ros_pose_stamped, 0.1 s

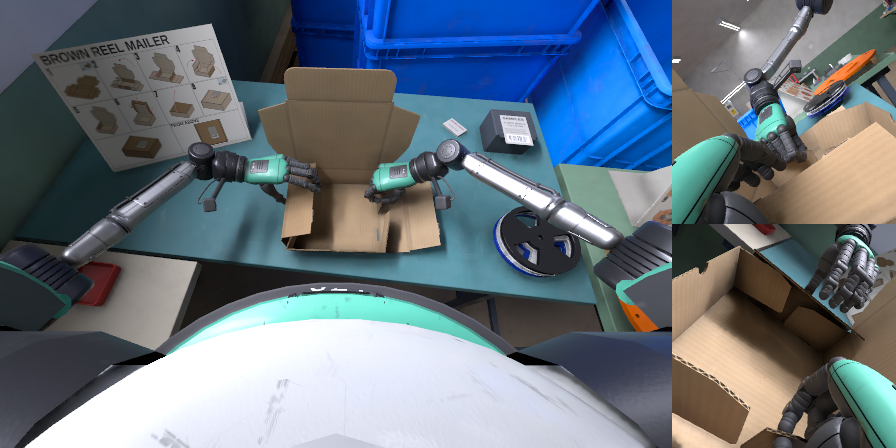R 421 -111 42, 2 14 -99, 9 99 14, 0, tips 17 35 106, 20 49 106, 6 45 63, -10 43 56, -22 42 51. L 411 90 94, 0 -55 -83, -1 83 -55, 90, tips 17 6 124, 21 -99 126, 4 -99 125, -13 -99 122, -27 -98 106. Base. Head 0 63. Camera 67 0 626, 44 0 -90, 0 -100 0
right_pose: {position: {x: 0.4208, y: -0.1111, z: 0.0419}, orientation: {x: 0.045, y: 0.997, z: 0.069, w: 0.006}}
right_gripper: {position: 0.0000}
right_thumb: {thumb_x: 0.0175, thumb_y: 0.0346, thumb_z: 0.1063}
right_index: {index_x: 0.0198, index_y: 0.0488, index_z: 0.1061}
right_middle: {middle_x: 0.0064, middle_y: 0.0455, middle_z: 0.0626}
right_ring: {ring_x: -0.0103, ring_y: 0.0427, ring_z: 0.0557}
right_little: {little_x: -0.0219, little_y: 0.0417, little_z: 0.0506}
left_pose: {position: {x: 0.4107, y: 0.0897, z: 0.0940}, orientation: {x: 0.004, y: -0.957, z: 0.289, w: 0.000}}
left_gripper: {position: 0.0902}
left_thumb: {thumb_x: 0.0166, thumb_y: 0.0065, thumb_z: 0.1239}
left_index: {index_x: 0.0213, index_y: -0.0988, index_z: 0.1256}
left_middle: {middle_x: 0.0041, middle_y: -0.0986, middle_z: 0.1252}
left_ring: {ring_x: -0.0126, ring_y: -0.0989, ring_z: 0.1215}
left_little: {little_x: -0.0274, little_y: -0.0977, little_z: 0.1058}
base: {forward: 0.0000, left: 0.0000, turn_left: 0.000}
head: {pan: 0.001, tilt: 1.101}

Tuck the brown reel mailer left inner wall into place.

right_pose: {position: {x: 0.4183, y: -0.1097, z: 0.0313}, orientation: {x: 0.043, y: 0.997, z: 0.070, w: 0.001}}
right_thumb: {thumb_x: 0.0203, thumb_y: 0.0524, thumb_z: 0.0936}
right_index: {index_x: 0.0248, index_y: 0.0291, index_z: 0.0897}
right_middle: {middle_x: 0.0064, middle_y: 0.0447, middle_z: 0.0632}
right_ring: {ring_x: -0.0101, ring_y: 0.0422, ring_z: 0.0559}
right_little: {little_x: -0.0214, little_y: 0.0412, little_z: 0.0508}
left_pose: {position: {x: 0.4128, y: 0.0890, z: 0.0932}, orientation: {x: 0.004, y: -0.956, z: 0.292, w: 0.000}}
left_gripper: {position: 0.0752}
left_thumb: {thumb_x: 0.0136, thumb_y: 0.0001, thumb_z: 0.1249}
left_index: {index_x: 0.0213, index_y: -0.0978, index_z: 0.1256}
left_middle: {middle_x: 0.0041, middle_y: -0.0970, middle_z: 0.1252}
left_ring: {ring_x: -0.0126, ring_y: -0.0975, ring_z: 0.1215}
left_little: {little_x: -0.0275, little_y: -0.0970, little_z: 0.1061}
